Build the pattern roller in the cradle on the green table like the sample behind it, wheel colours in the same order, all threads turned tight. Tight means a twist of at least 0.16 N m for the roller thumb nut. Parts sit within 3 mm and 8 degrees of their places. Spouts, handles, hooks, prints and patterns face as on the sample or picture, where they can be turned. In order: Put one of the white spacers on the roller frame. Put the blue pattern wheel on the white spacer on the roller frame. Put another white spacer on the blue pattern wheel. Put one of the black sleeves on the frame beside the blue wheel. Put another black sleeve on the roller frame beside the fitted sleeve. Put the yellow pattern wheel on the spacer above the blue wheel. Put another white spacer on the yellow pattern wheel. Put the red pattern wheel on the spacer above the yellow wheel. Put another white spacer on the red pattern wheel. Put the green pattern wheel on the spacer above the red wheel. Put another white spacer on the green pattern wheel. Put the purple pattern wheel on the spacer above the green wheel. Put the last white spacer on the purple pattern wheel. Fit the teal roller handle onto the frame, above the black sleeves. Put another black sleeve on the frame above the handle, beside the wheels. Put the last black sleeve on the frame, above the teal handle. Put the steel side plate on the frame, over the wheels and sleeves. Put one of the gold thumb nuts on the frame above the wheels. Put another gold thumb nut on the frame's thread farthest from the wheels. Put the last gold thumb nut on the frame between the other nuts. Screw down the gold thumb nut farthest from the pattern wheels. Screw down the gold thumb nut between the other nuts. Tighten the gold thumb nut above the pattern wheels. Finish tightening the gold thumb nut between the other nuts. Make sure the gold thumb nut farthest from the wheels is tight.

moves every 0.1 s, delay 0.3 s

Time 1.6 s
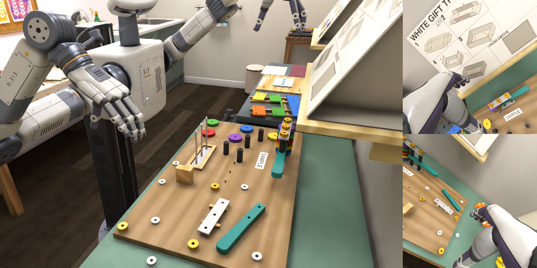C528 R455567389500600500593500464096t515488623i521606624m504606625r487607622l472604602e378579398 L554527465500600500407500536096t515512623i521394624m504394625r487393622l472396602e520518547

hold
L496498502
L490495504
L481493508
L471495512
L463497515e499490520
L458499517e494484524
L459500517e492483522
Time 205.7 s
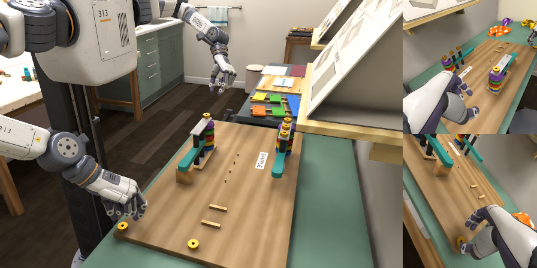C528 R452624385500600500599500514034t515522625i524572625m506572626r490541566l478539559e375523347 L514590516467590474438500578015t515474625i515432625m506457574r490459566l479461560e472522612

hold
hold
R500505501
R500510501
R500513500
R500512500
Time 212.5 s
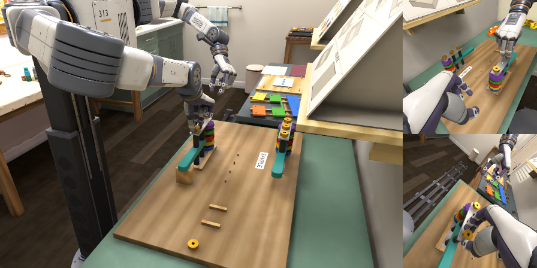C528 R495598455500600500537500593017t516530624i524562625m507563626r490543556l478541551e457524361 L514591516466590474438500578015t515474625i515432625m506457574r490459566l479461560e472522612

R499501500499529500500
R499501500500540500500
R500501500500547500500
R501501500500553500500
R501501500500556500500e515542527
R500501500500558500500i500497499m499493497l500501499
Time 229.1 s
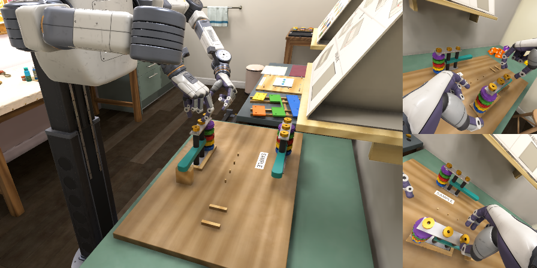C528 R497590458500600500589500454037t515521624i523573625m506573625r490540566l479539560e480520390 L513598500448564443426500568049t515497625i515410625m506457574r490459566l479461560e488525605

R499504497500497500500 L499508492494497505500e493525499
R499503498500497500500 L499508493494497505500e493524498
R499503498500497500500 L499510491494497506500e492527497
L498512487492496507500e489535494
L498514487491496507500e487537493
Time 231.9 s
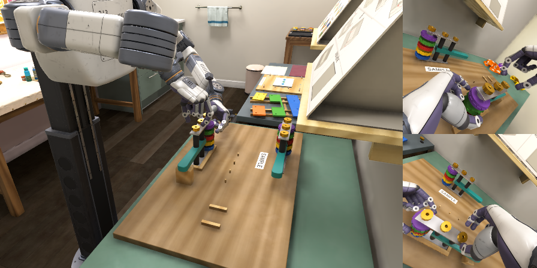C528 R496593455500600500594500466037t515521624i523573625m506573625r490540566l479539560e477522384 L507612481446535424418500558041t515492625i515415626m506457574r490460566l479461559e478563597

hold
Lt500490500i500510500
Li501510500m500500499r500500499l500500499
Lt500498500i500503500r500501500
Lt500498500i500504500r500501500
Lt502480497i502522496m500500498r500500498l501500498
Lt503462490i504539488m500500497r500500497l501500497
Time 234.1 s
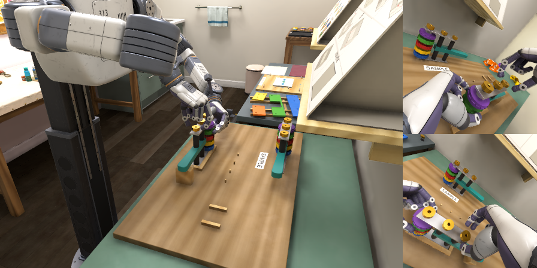C528 R496597455500600500594500466037t515521624i523573625m506573625r490540566l479539560e477524385 L506613480446535424418500558032t516486624i516423626m506456565r490458558l478459553e476565596

Lt500482497i501518496r500499499
Lt500484498i501516497
R502500500 Lt499486498i501515498
R504499501 Li501514498
R508499502
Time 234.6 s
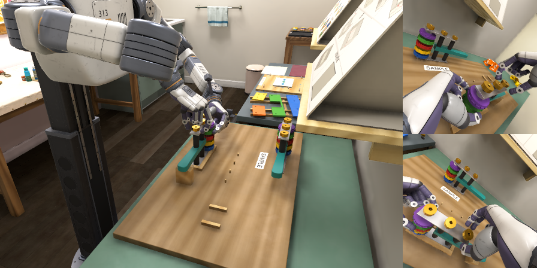C528 R496599455500600500594500466037t515521624i523573625m506573625r490540566l479539560e477526385 L506613480446535424418500558032t516486624i515423625m506455563r490458557l478458551e476565597

R512500502
R515500502
R515500503t500501500
R514500501t500503500
R513500498t500504500e500496500 Li501516497
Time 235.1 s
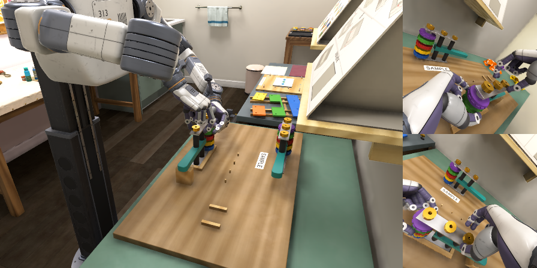C528 R498599456500600500594500466037t515520624i523573625m506573625r490540566l479539560e478526385 L506613480446535424418500558032t515486624i515423626m506455563r490457556l478458551e476565597

R511500493t500505499e498494496 L500501500
R509500489t499506499
R505500487
R501500486t496503499
R496501487500500500500
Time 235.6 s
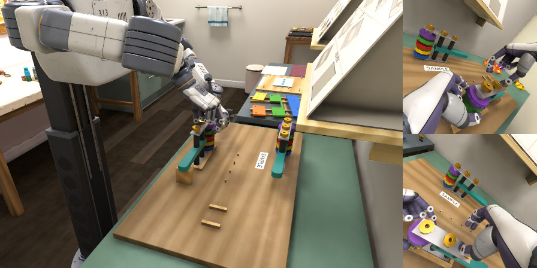C528 R504599456500600500594500465039t516519625i523573625m506573625r490540566l479539560e478524386 L506613480446535423418500558032t515486624i515423625m506455563r490457556l478458551e476565596

R492501489t496499500
R489500493t496497501 Lt499484498
R487500496t498496501 Li502515498
R487500501t499495501
R488501505t500495501
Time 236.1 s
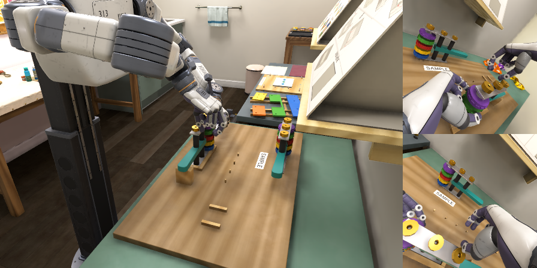C528 R505599450500600500594500465031t515526623i523573625m506573625r490540566l479539560e475523380 L506613480446535424418500558033t515486624i515423625m506455563r490457556l478458551e476565597

R491501509t501495501e506500509
R494500512t502495501e508500513
R498500514t504496500
R502500515t506498500
R507500513
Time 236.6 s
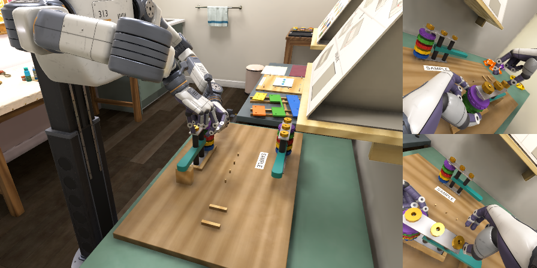C528 R499599450500600500594500465035t511523624i523573625m506573625r490540566l479539560e474524380 L506613480446535424418500558033t515486624i516423626m506455563r490457556l478458551e476565597

R512499509t506503500
R514499504t504504500 Lt500486498i501515497
R514500500t502505500
R512500496t500505499
R510500492t499504499 Lt500484498
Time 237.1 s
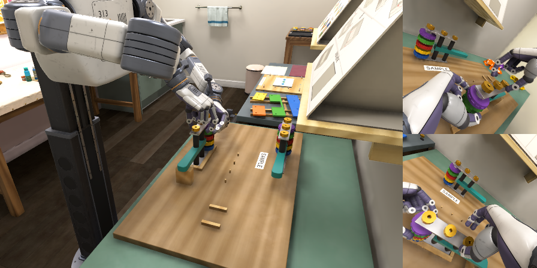C528 R500599456500600500594500465041t516517625i523573625m506573625r490540566l479539560e478525386 L506613480446535423418500558032t515486624i516423626m506455563r490457556l478458551e476565597

R507500489t497501500 Lt500483498i501516498
R503500487t496500500 Lt500482497i501517497
R499501487t496499500e494494490
R494501488e494495490 Lt500484498i501516497
R490501491t496498500 Lt500485498
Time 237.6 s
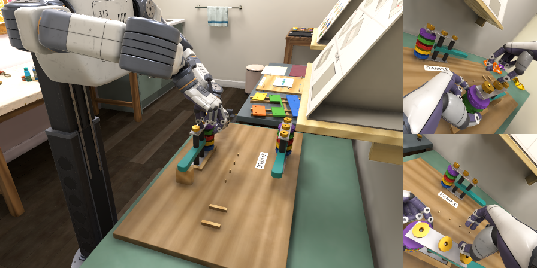C528 R506599455500600500594500465035t518522624i523573625m506573625r490540566l479539560e477525384 L506613480446535423418500558033t515486624i516423625m506455563r490457556l478458551e476565597

R488501494t496497501 Lt499486498i501515497
R487500498t497495501 Li501513498
R487500502
R489500507t500495500 Lt500484498i501514498
R492501511t501495500
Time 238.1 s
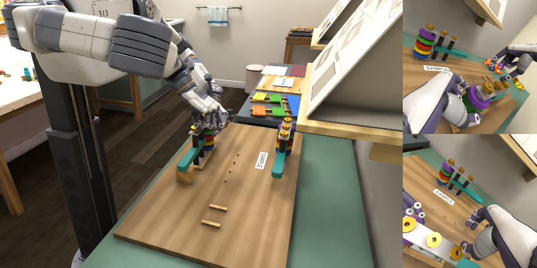C528 R503599449500600500594500465033t514525624i523573625m506573625r490540566l479539560e474523379 L506613480446535424419500558033t515487624i515424625m506455563r490457556l478458551e476565597

R496501513t502496500
R500500514t504497501 Lt500484498
R504499513t505499501
R509499512t506501501e507499511
R512500508t506504500e505498508
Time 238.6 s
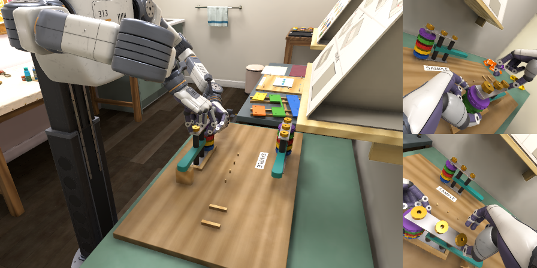C528 R498599451500600500594500465038t510520624i523573625m506573625r490540566l479539560e475525382 L506613480446535424418500558033t515486624i515423625m506455563r490457556l478458551e476565597

R514500503t504505499e503496505 Lt499486499
R513500498t502505499e500496499
R512500494t500505499 Li501514498
R509500491t499503500
R506500488t498503500
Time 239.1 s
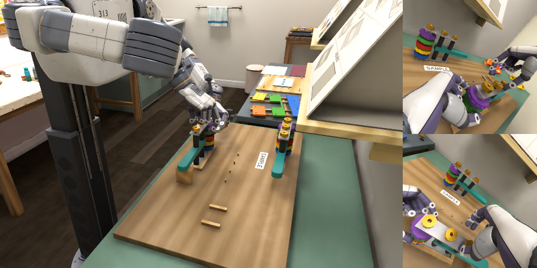C528 R501599457500600500594500465041t517517625i523573625m506573625r490540566l479539560e478525386 L506613480446535423418500558032t515486624i515423626m506455563r490457556l478458551e476565597

R503500489t497501500
Rt496500500
hold
Rt497498500
hold
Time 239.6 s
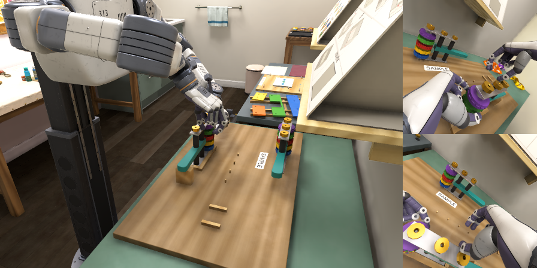C528 R506599453500600500594500465034t518524624i523573625m506573625r490540566l479539560e476524383 L506613480446535423418500558033t515486625i515423626m506455563r490457556l478458551e476565597

Rt498497500
R498500495
R495500491t499497500
R491501490t499496500
R488501493
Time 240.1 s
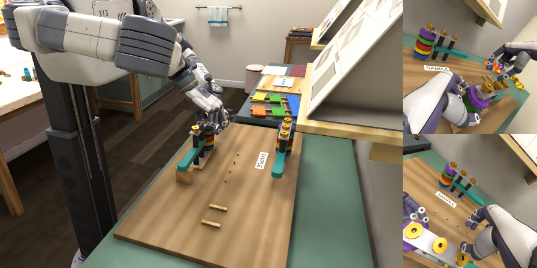C528 R506599452500600500594500465034t515524624i523573625m506573625r490540566l479539560e476524382 L506613480446535424418500558033t515486625i515423626m506455563r490457556l478458551e476565597

R487501498t499495501
R488500502t499495501
R489500507 Lt499487498i501512498
R491500511t501495501e507500510 Li501511498
R495500513t503496501
